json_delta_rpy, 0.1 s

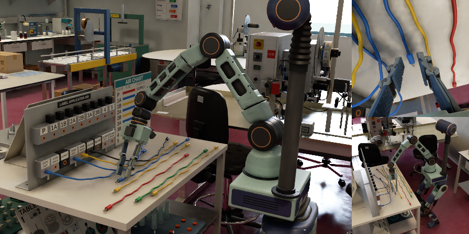R 528 141 39, 6 46 -89, -99 12 0, 30. Base. Camera -333 1477 678, 42 -87 -26, -89 -44 3

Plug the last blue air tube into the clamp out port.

{"arm": {"position": {"x": 0.4, "y": 2.8, "z": -5.5}}}
